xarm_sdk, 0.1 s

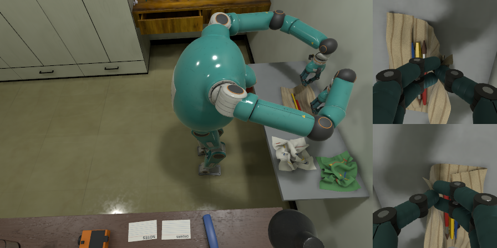R 510 -131 943, -1 0 -100, -100 4 1, 0, tips 0 -4 142, 12 6 145, -12 5 145. L 515 61 943, 0 -2 -100, 100 -4 0, 0, tips 0 9 145, 12 -2 145, -12 -3 147. Base. Camera -124 -741 1840, -3 53 -85, 100 -2 -5
right.set_servo_cartesian([510.2, -130.9, 942.7, 179.5, -0.1, -92.4])
right.set_gripper_position(0)
right.move_thumb(0.0, -3.7, 141.8)
right.move_index(11.5, 6.3, 144.8)
right.move_middle(-11.5, 5.2, 144.8)
left.set_servo_cartesian([514.5, 60.5, 943.2, -179.9, 1.0, 87.9])
left.set_gripper_position(0)
left.move_thumb(0.0, 8.9, 144.8)
left.move_index(11.5, -1.8, 145.1)
left.move_middle(-11.5, -3.0, 146.9)
base.move(0.0, 0.0, 0.0)

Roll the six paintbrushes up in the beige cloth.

right.set_servo_cartesian([518.9, -131.0, 935.5, 179.6, -0.1, -92.4])
right.move_thumb(0.0, 9.1, 134.7)
right.move_index(11.5, -6.6, 138.8)
right.move_middle(-11.5, -5.9, 139.5)
left.set_servo_cartesian([522.6, 59.5, 935.6, -180.0, 1.0, 87.9])
left.set_gripper_position(4)
left.move_thumb(0.0, -10.3, 134.6)
left.move_index(11.5, 11.5, 138.6)
left.move_middle(-11.5, 14.2, 138.0)
